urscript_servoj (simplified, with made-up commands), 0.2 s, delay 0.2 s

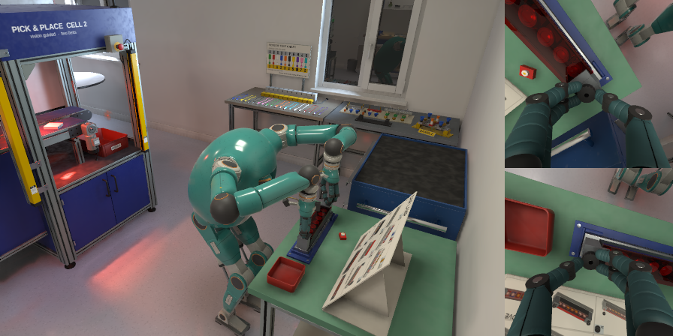R joints 104 85 -56 118 -74 98 131, 440 -255 102, 1 1 -100, -33 95 1, 17, tips 0 -16 144, 12 17 146, -12 17 146. L joints 120 45 -66 106 -78 98 -131, 431 12 100, 0 0 -100, -77 64 0, 17, tips 0 16 144, 12 -18 146, -12 -18 145. Torso joints 383. Base. Camera 773 -1204 874, -45 77 -46, 86 51 1
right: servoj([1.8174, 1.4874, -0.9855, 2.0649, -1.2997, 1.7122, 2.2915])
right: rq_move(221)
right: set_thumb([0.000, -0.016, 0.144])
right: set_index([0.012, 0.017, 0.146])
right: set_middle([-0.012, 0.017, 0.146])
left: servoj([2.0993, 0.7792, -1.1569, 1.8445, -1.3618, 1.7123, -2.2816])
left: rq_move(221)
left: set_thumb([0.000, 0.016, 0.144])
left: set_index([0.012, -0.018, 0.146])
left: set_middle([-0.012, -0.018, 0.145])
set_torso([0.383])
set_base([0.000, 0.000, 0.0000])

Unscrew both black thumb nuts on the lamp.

right: servoj([1.7960, 1.4694, -0.9443, 2.0598, -1.3063, 1.7382, 1.3779])
right: rq_move(251)
right: set_thumb([0.000, 0.009, 0.131])
right: set_index([0.012, -0.003, 0.137])
right: set_middle([-0.012, -0.003, 0.138])
left: servoj([2.1665, 0.7973, -1.2326, 1.8392, -1.3172, 1.6569, -1.3676])
left: rq_move(251)
left: set_thumb([0.000, -0.010, 0.131])
left: set_index([0.012, 0.003, 0.138])
left: set_middle([-0.012, 0.001, 0.137])
set_torso([0.382])
set_base([0.000, 0.000, -0.0002])
